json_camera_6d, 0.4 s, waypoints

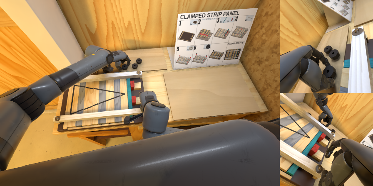R 20 63 611, -1 45 89, -8 -89 45, 19, tips 17 22 108, 26 71 109, 6 43 74, -13 40 66. L -96 -164 810, 12 39 91, -72 67 -19, 17, tips 17 -23 123, 26 -70 125, 6 -44 75, -13 -40 66. Base. Head -12 63. Camera 679, 0 -45 -89
{"right": {"position": [0.020, 0.063, 0.611], "rotation": [-0.997, 0.061, -0.045, -0.075, -0.890, 0.449], "gripper": 0.019, "thumb": [0.017, 0.022, 0.108], "index": [0.026, 0.071, 0.109], "middle": [0.006, 0.043, 0.074], "ring": [-0.013, 0.040, 0.066]}, "left": {"position": [-0.096, -0.164, 0.810], "rotation": [0.681, 0.634, -0.365, -0.721, 0.666, -0.189], "gripper": 0.017, "thumb": [0.017, -0.023, 0.123], "index": [0.026, -0.070, 0.125], "middle": [0.006, -0.044, 0.075], "ring": [-0.013, -0.040, 0.066]}, "base": [0.000, 0.000, 0.000], "head": [-0.209, 1.102]}

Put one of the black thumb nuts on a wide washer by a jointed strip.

{"right": {"position": [0.020, 0.063, 0.611], "rotation": [-0.997, 0.062, -0.045, -0.075, -0.890, 0.449], "gripper": 0.019, "thumb": [0.017, 0.022, 0.108], "index": [0.026, 0.071, 0.109], "middle": [0.006, 0.044, 0.074], "ring": [-0.013, 0.040, 0.066]}, "left": {"position": [-0.096, -0.171, 0.798], "rotation": [0.681, 0.634, -0.365, -0.721, 0.666, -0.189], "gripper": 0.000, "thumb": [0.018, -0.036, 0.120], "index": [0.024, -0.056, 0.121], "middle": [0.006, -0.044, 0.070], "ring": [-0.013, -0.040, 0.062]}, "base": [0.000, 0.000, 0.000], "head": [-0.211, 1.099]}
